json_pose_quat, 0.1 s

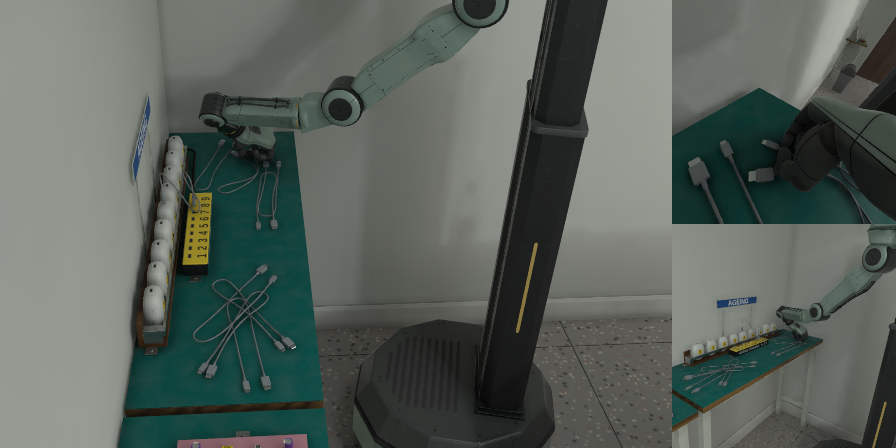R 638 -193 -2, 16 -32 -93, -89 -46 0, 0, tips 22 46 129, 25 65 131, 8 52 89, -13 48 80. Base. Camera 143 1732 1114, 11 -82 -56, -99 -16 4
{"arm": {"position": [0.638, -0.193, -0.002], "rotation": [0.094, 0.840, -0.511, 0.155], "gripper": 0.000, "thumb": [0.022, 0.046, 0.129], "index": [0.025, 0.065, 0.131], "middle": [0.008, 0.052, 0.089], "ring": [-0.013, 0.048, 0.080]}, "base": [0.000, 0.000, 0.000]}

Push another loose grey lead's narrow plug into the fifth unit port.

{"arm": {"thumb": [0.022, 0.050, 0.129], "index": [0.026, 0.060, 0.131]}}
